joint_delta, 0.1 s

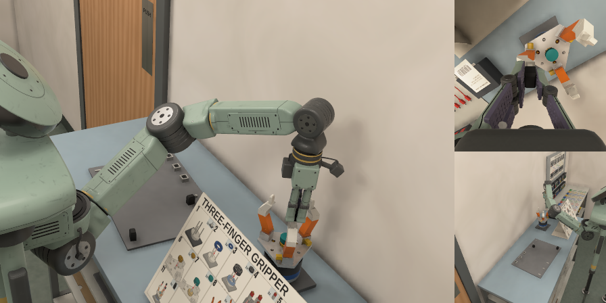R joints -19 121 77 74 62 109 -29, 702 -220 264, 0 1 -100, 56 83 1, 15. Torso joints 615. Base. Camera -15 -936 1014, 49 70 -52, 84 -53 9

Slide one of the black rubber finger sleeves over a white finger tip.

R494491503518503488494492 B500500500
